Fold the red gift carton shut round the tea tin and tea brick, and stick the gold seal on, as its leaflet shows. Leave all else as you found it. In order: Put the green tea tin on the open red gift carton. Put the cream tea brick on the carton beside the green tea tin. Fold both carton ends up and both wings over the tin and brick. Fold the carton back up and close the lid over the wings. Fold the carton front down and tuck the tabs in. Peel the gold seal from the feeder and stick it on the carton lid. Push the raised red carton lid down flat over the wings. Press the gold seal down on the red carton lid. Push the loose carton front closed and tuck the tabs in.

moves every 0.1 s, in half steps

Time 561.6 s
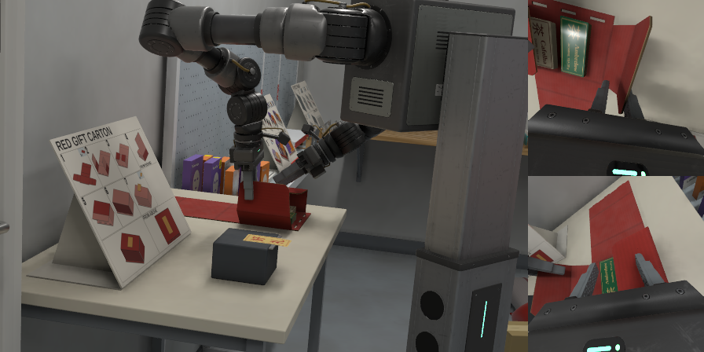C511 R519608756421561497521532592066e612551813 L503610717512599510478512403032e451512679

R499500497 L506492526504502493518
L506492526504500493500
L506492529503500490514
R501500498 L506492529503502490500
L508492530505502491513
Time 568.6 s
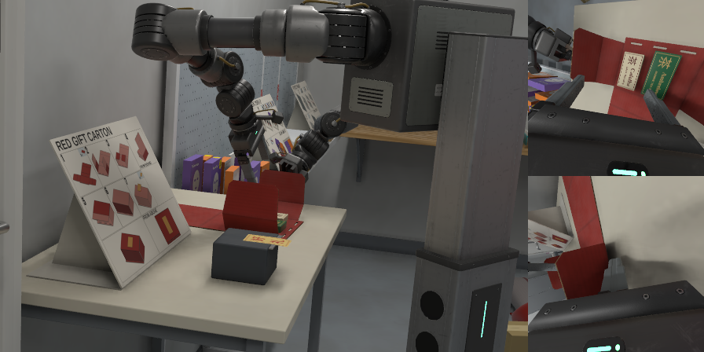C511 R516623766450563440515574565000e605545813 L507597736531589533475542412106e448512669

R502500504e501496503 L485460445465498521497e515412555
R502500504500502500500 L481466433468498519500e511428529
R501500503500502500500 L477478427475498516493
R501500503500502500500 L477492424483498513500
R501500505500502500500 L476502422488498509497
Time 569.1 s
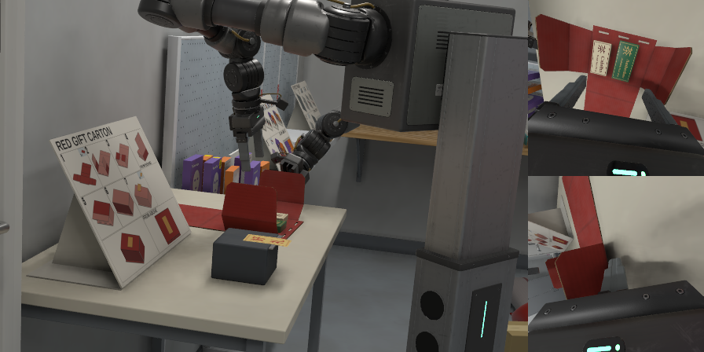C511 R517623767449563441516574565000e606544814 L502590720516598511473515405099e450497674

R501500505 L477506420492500507500
R502500504500502500500 L478508423492500507496
R502500504 L478508425492500507500
R502500504500502500500 L480506426492500507500
R502500504 L482504439493500505500e499492462
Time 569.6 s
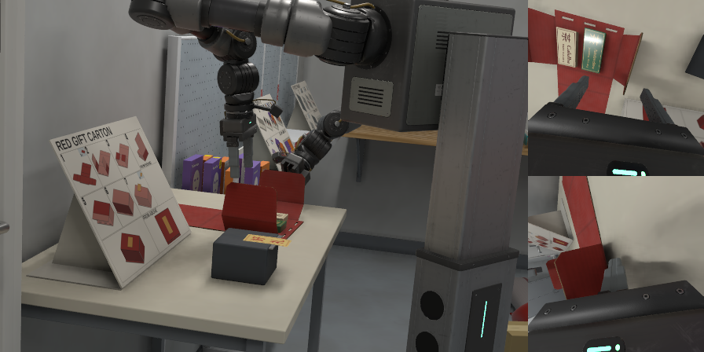C511 R517623769448563442517574565000e607544814 L496592699510599504473507404092e447498660

R501500503500502500500 L488504454495500504500e504478481
R501500503 L494504471496500502500e506460501
L496500486497500501497e510450515
L498498496e509462517
Le505484507
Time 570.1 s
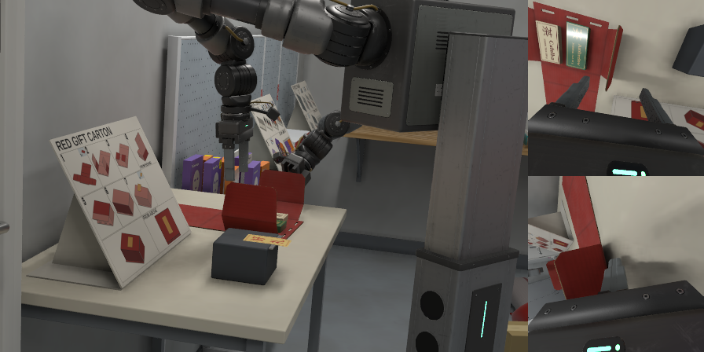C511 R517623769448563442518574564000e607545815 L494593692508600501472503404089e449489660

R500500500
L499500497
hold
hold
hold
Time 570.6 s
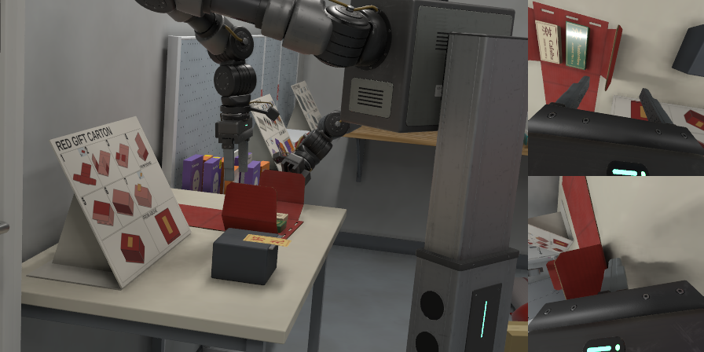C511 R517623769448563442518574564000e608545815 L494593692508600501472503404089e449488659

hold
L502512508494500503483e501512538
L505526515485500505462e503528571
L505536519481500505500e507542580
L505542519481500505460e508550574
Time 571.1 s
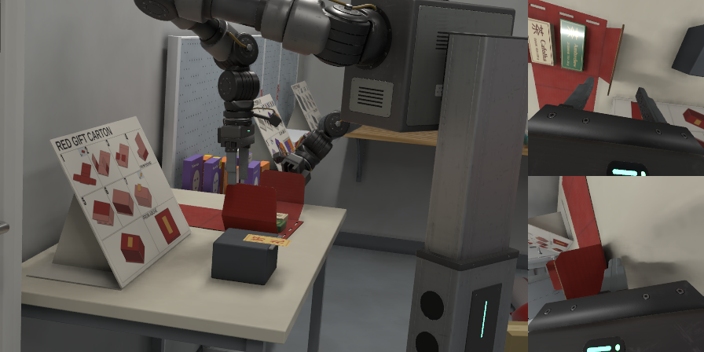C511 R517624769448563442518574564000e607545815 L494597694505600492473494404068e450494671

L503544511488500505473e504558546
L502544501495500501481e498560515
L500542493e497550501
L497538494e501538503
L499522497e500520500
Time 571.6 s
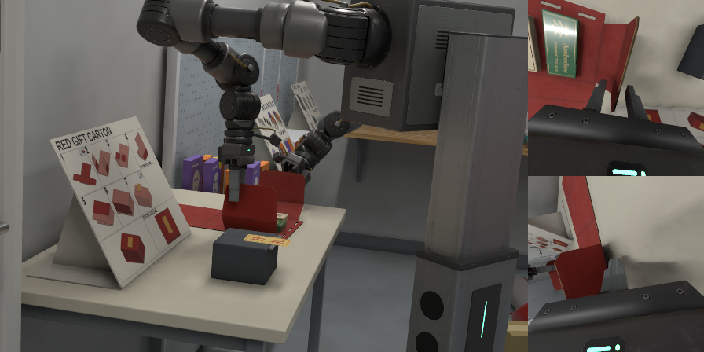C511 R517623769448563442518574564000e607545815 L495609695504599486473488405035e450507677

Le500508500
hold
L500500500499500502465
hold
L500500500500500500500
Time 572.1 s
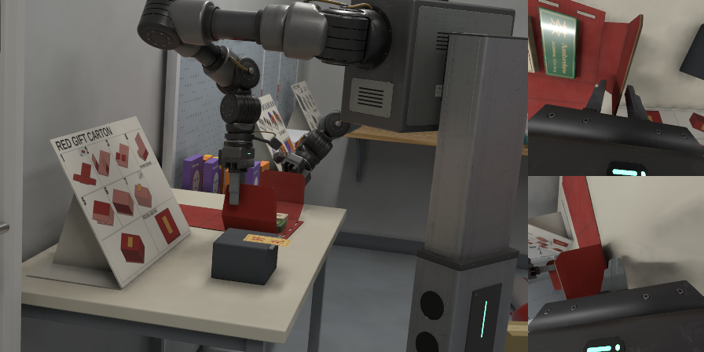C511 R517623769448563442518574564000e608545815 L495610695503599486473487405029e450508677

hold
hold
hold
hold
hold
R494500487 L502500501
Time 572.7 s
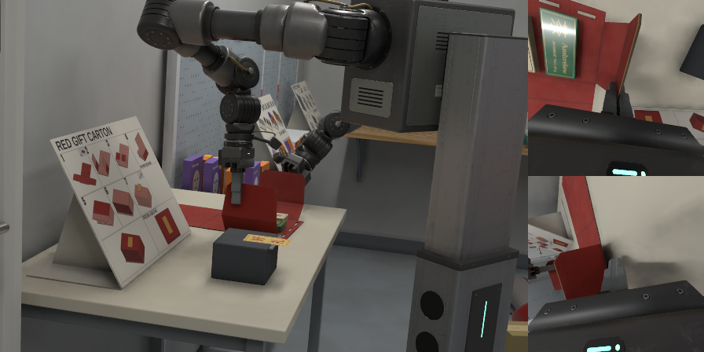C511 R517623769448563442518574564000e608545815 L495610695503599486473488405002e450508677

R488500477 L502500504
R486494476501498498500 L505500512500498500500
R489488487503498499500 L508500518
R494482499505498499500 L512500528
R500480504508498498500 L513500533500498500500
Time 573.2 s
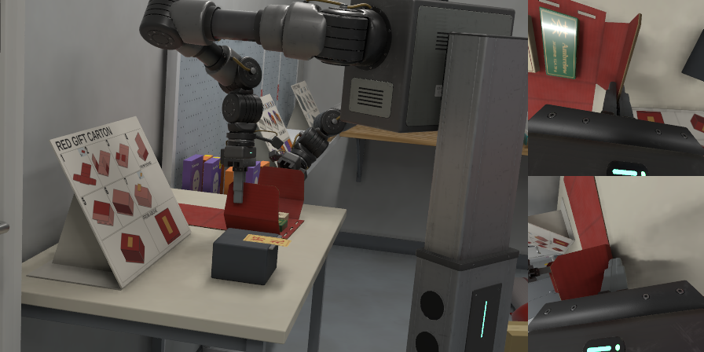C511 R515621765449564443518573566000e604544814 L496610699503599486474487404002e451508681

R500480507510498499500 L514500536
R501486505510498499500 L514500536503498499500
R499490502508496498500 L514502536503498499500
R498496499506496497500 L512502535500498500500
R498504499505498499500 L513502533500496500500
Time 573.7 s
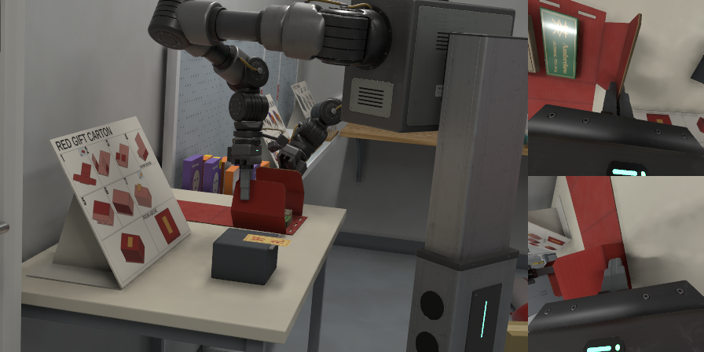C511 R515618766452570447517567572000e602538815 L500610708504599486476487404002e455508690

R498508499503498499500 L514500536
R500514496500498500500 L512500528
R500514493497498501500 L506502517
R499514490492500502500 L502502508
R497512489489500503500e500516493
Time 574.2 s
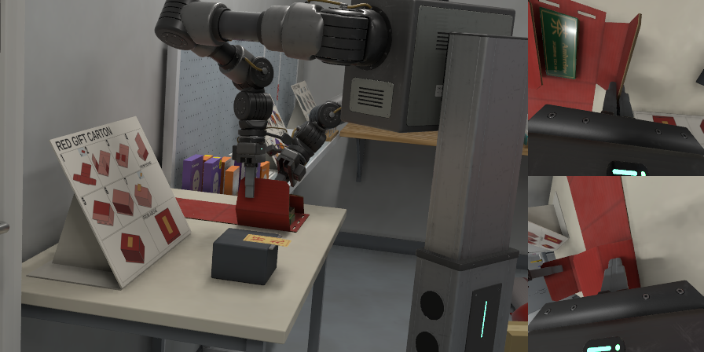C511 R514621765452568445516568571000e602541814 L502610714504599486478487403002e457508695

R496510491487500502500 L501500503
R498508492489500503500
R498508492492500502500
R497508494
hold
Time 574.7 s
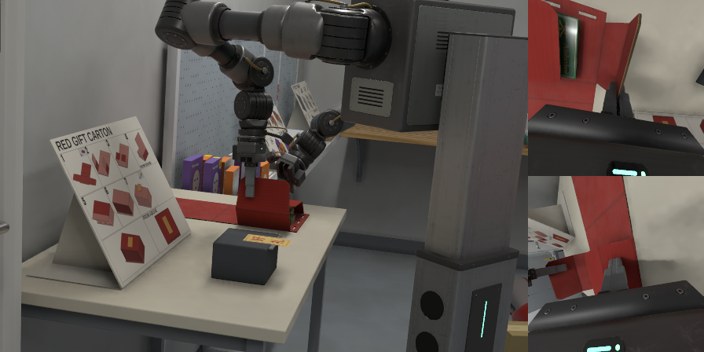C511 R514623763451563439514574565000e602544812 L502609714504599486478487403002e457508695

hold
hold
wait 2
R498502492496500500500
R497500489495500501500
R499492497500500500500
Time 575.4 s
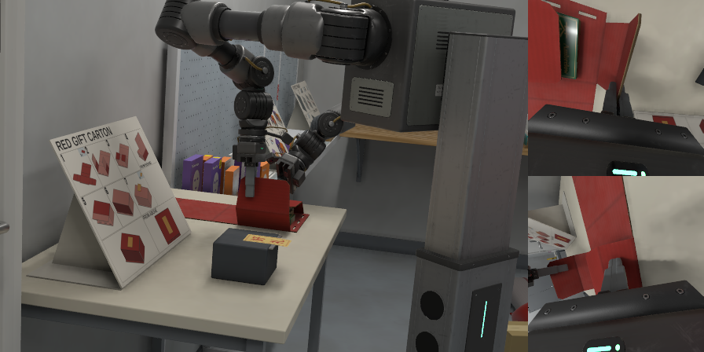C511 R514623763451562438514576564000e602545812 L502609714504599485478486403002e457508695

R501482510508500498500 L500504500503500499500
R505476528513500498500 L500504500
R510478543512502500500
R515484550508504502500
R517490554505504503500
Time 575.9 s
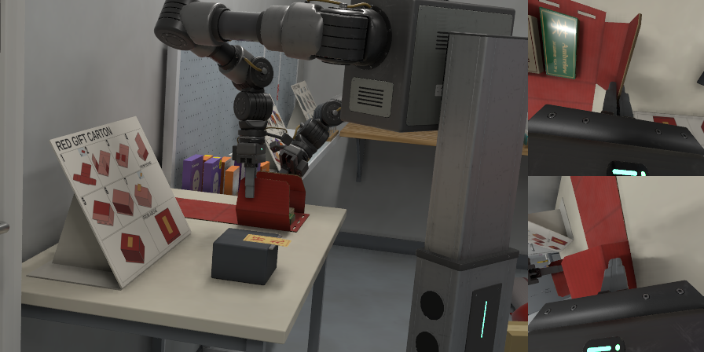C511 R516618772450567445516570570000e605539816 L502610714504599486478488403002e457508695

R518492557504506505500
R517488551506508506500e533484519
R518472529508508509500
R516456505508508509500
R515456495508508507500
